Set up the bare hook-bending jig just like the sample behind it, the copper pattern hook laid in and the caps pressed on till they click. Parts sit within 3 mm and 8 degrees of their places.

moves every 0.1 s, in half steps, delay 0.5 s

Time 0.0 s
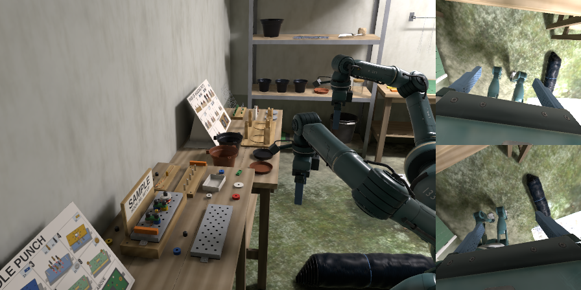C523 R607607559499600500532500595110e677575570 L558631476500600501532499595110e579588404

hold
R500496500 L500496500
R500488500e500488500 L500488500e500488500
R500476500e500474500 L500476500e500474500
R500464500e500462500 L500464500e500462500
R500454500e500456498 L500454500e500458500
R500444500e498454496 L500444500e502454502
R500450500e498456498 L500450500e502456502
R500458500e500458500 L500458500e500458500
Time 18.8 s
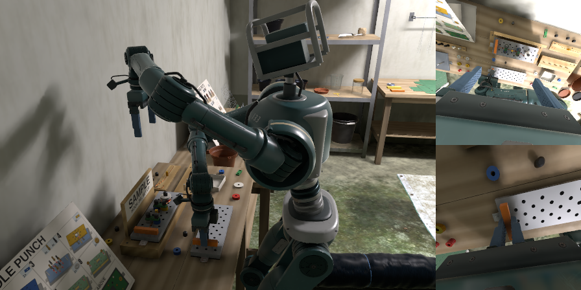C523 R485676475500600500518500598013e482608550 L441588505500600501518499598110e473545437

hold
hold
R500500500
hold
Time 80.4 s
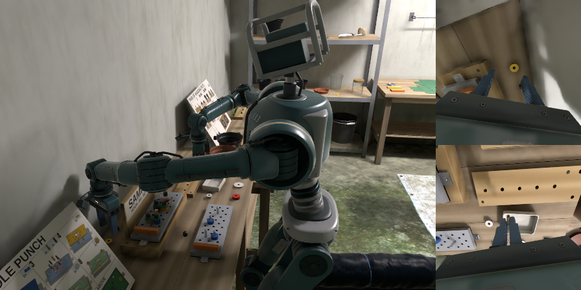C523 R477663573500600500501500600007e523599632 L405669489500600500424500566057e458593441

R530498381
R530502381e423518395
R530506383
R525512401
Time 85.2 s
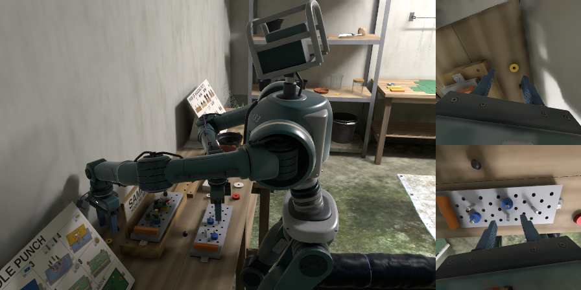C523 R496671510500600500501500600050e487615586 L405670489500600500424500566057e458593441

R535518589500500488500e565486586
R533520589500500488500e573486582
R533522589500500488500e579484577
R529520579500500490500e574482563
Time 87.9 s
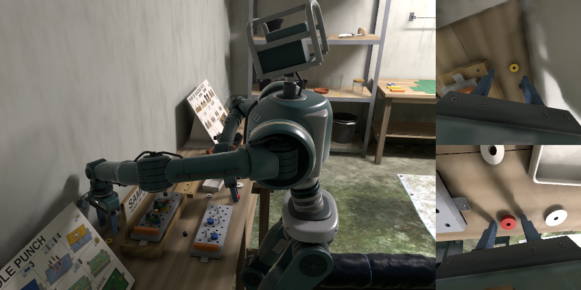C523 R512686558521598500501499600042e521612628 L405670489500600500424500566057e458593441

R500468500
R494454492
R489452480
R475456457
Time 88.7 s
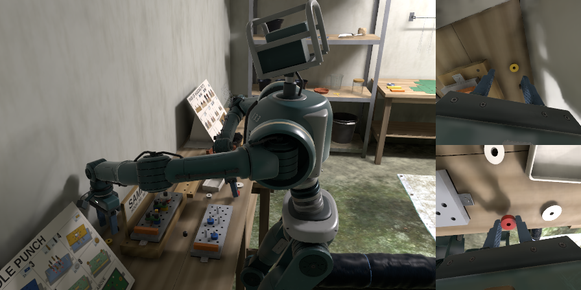C523 R512678557521598500501499600031e519609628 L405670489500600500424500566057e458593441

R459496423
R468500443
R479504465
R489504482
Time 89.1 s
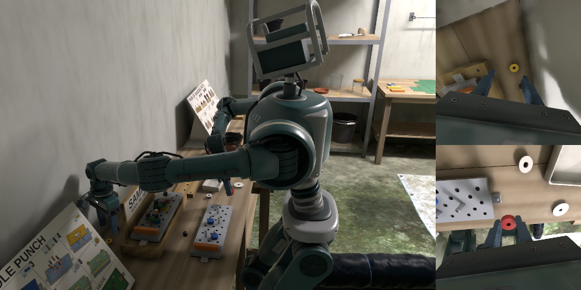C523 R503671541521598501501499600031e500610612 L405670489500600500424500566057e458593441

R496504492
R498504498
hold
hold
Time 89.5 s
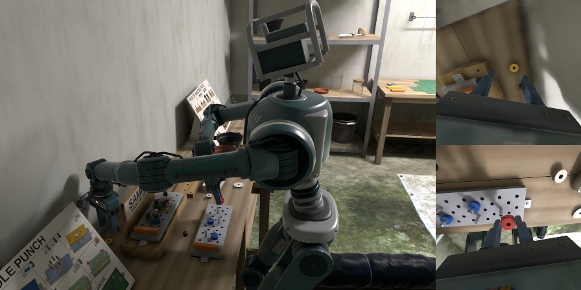C523 R495670526521598501501499600031e492612600 L405670489500600500424500566057e458593441

hold
hold
hold
R502504500
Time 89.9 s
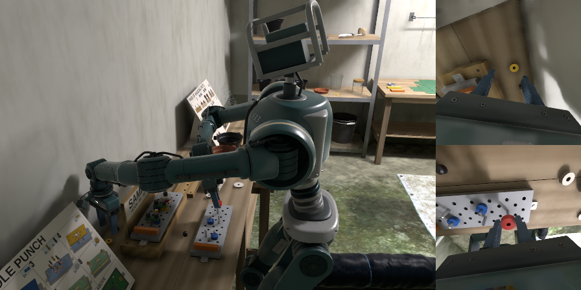C523 R494671524521598501501499600031e492613599 L405670489500600500424500566057e458593441

R502510502
R502514502
R500516500
R500524500
R500532500
R500532500
R500528500
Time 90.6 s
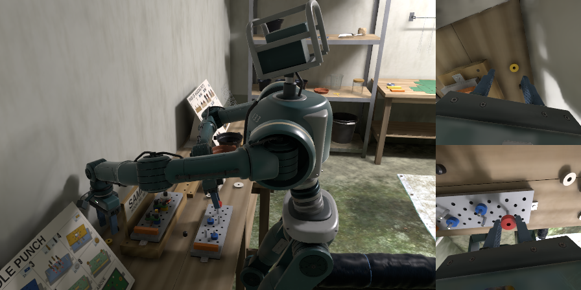C523 R494672525521598501501499600031e492614599 L405670489500600500424500566057e458593441

R500516500
hold
hold
R500500500
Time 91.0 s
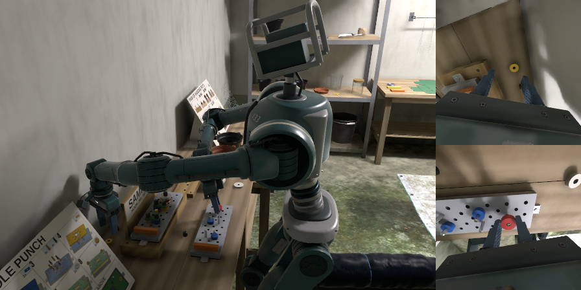C523 R494679525521598501501499600031e493617599 L405670489500600500424500566057e458593441

hold
hold
hold
R500500500500500500512
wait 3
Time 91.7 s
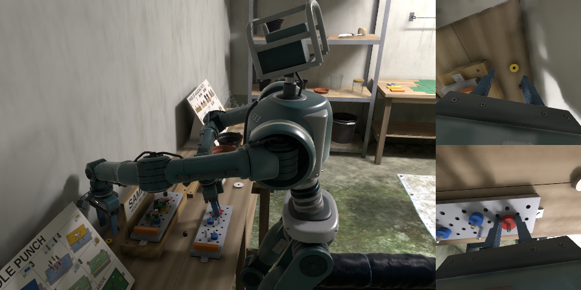C523 R494680524521598500501499600030e493617599 L405670489500600500424500566057e458593441

R500494500
R500480500
R498464500
R500458500
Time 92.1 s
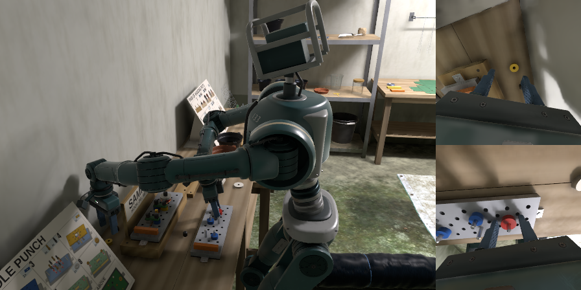C523 R494680525521598500501499600042e493617599 L405670489500600500424500566057e458593441

R500460504500500502500
R496472514500502502500
R493486530500504504500
R486496552500508508500
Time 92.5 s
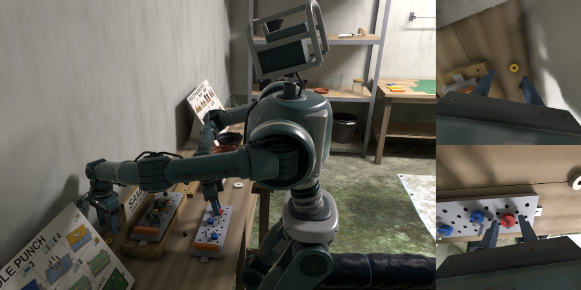C523 R494675524521598500501499600042e493616599 L405670489500600500424500566057e458593441

R482504571500510512500
R479510579502510514500
R481518581502512514500
R481524581502512512500
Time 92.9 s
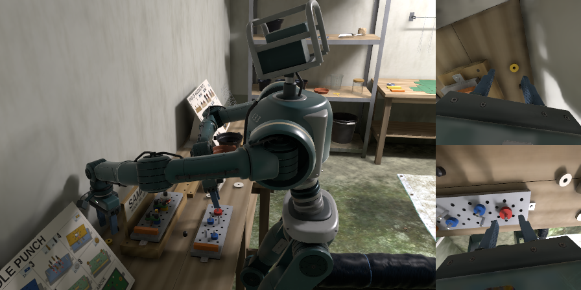C523 R493670528519598500502499600042e493612602 L405670489500600500424500566057e458593441

R481528579502510512500e558488552
R484530567504508512500e547490538
R488528552504506510500
R493524532502504506500
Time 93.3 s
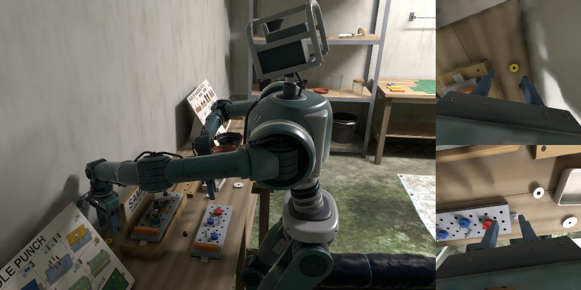C523 R488673546508600499512500599042e504610617 L405670489500600500424500566057e458593441

R495516520500504502500
R498508508
hold
hold
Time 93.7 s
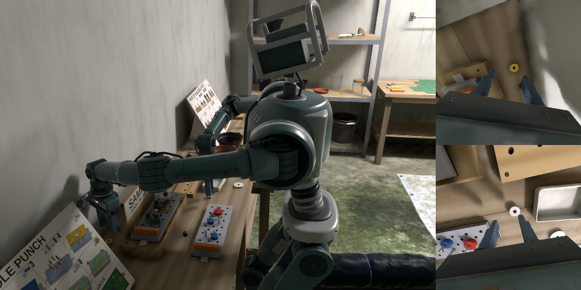C523 R485678558501600500517500599042e515608626 L405669489500600500424500566057e458593441

hold
hold
R500514498
R498528498
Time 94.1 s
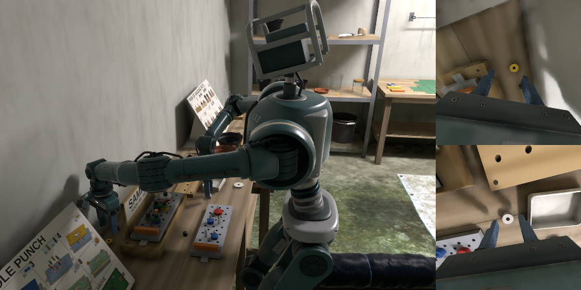C523 R485680560500600500518500598042e517609627 L405670489500600500424500566057e458593441

R500528500
R500518500
R500508500502500502500
hold
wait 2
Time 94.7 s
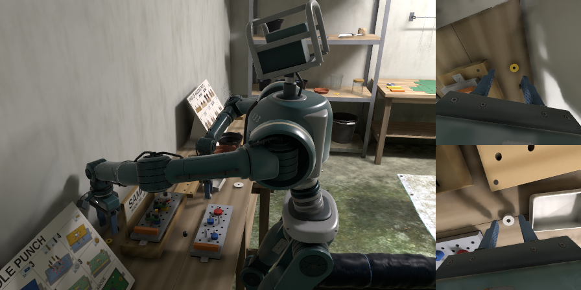C523 R484685560500600500519500598042e517611626 L405670489500600500424500566057e458593441

R500500500500500500460
R500500500500500500460
R500500500500500500460
hold
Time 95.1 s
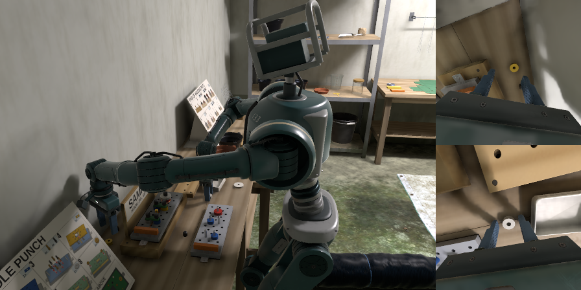C523 R484686560499600501519500598042e516611626 L405670489500600500424500566057e458593441

hold
hold
R500488500
R500468500
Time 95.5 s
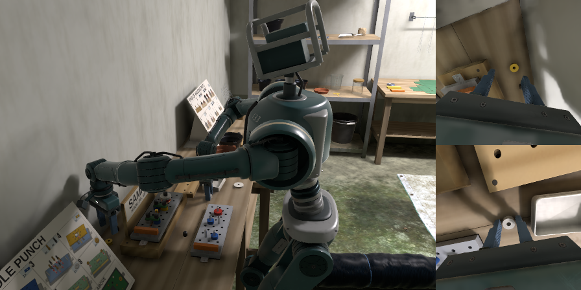C523 R484686560499600501519500598024e516611626 L405670489500600500424500566057e458593441

R498456490
R499458476500498500500
R498464446500494500500e455492472
R497468410500492500500
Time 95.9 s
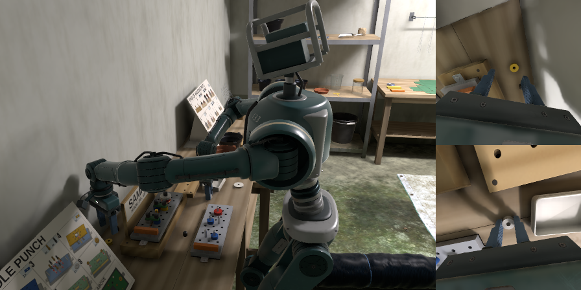C523 R485684560499600501519499598024e516611626 L405670489500600500424500566057e458593441

R496472384500492498500
R496478376500492500500
R498482374498492500500e421514395
R498490372498490500500e430510386
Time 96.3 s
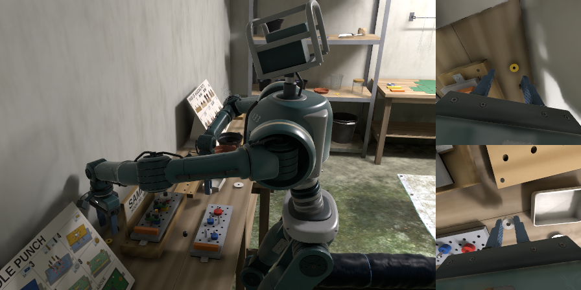C523 R484675552499600501516500599024e512608624 L405669489500600500424500566057e458593441

R496494372500490500500
R498498372500490500500
R498500384498492502500
R497500404498494502500
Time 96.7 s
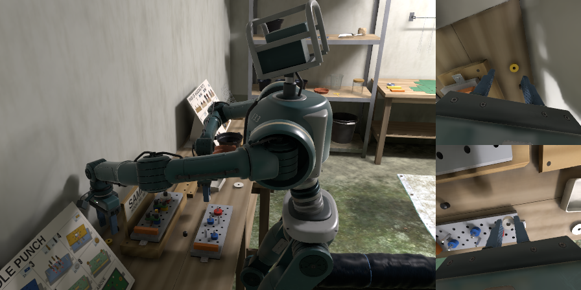C523 R484671529500600501511499599024e494612603 L405670489500600500424500566057e458593441

R498502428498494502500
R500504454
R499504476
R498504492
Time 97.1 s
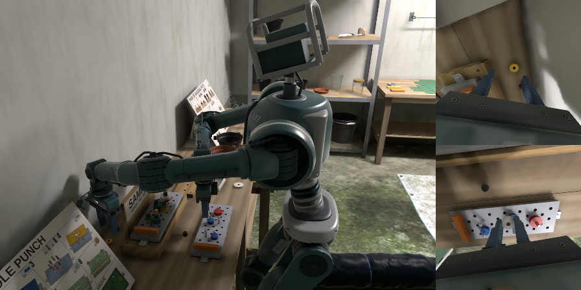C523 R484670500500600501503499600024e484614577 L405670489500600500424500566057e458593441

R500504498
hold
hold
hold
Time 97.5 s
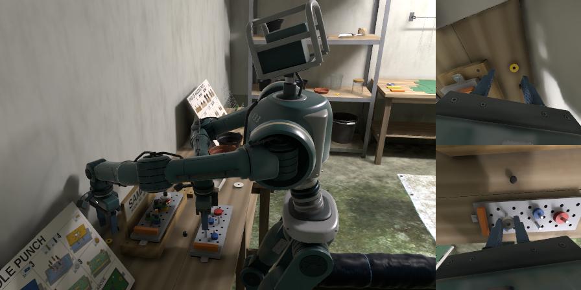C523 R484671491499600501501499600024e483615566 L405670489500600500424500566057e458593441

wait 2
R500504500 L496500498500498500500
R500508502 L494502498
R500512502 L496506500
R500516500 L498512500
R500526500 L500516500
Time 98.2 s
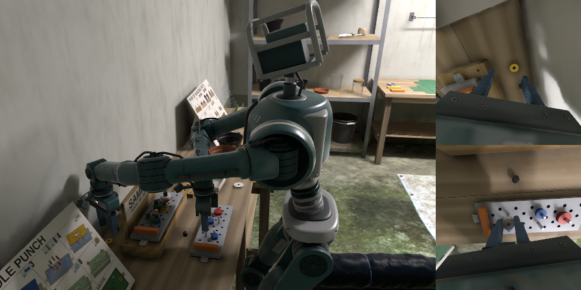C523 R484671491499600500501500600024e483616566 L405670489500600500424500566057e458593441

R500532500 L500522500
R500532500e504510498 L500534500
R500526500e502504496 L500544500
R500514500 L500538500
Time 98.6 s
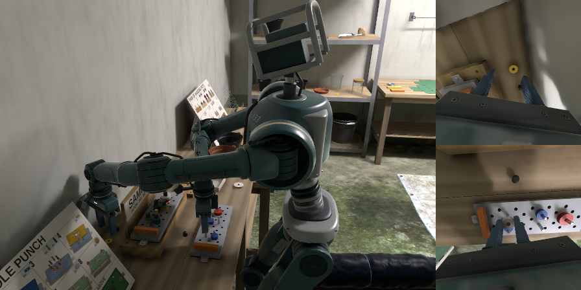C523 R484674491499600500501500600024e483617566 L404671489500600500424500565057e458594441

L500526500
R500502500 L500512500
hold
hold
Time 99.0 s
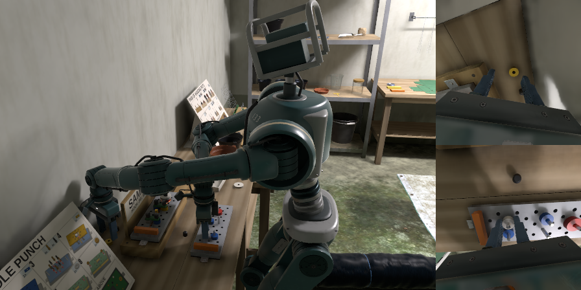C523 R484681491499600500501500600024e484619566 L404679489500600500424500565057e458598443

hold
hold
R500502500500500500510
R500502500500500500509
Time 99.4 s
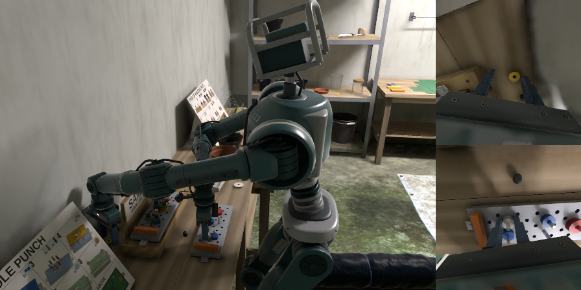C523 R484681491499600500501500600024e484619566 L404681489500600500424500565057e459600444

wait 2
R500490500 L500508502
R500474500 L498522506498500498500
R500462500 L500528508
R498456500 L500522504
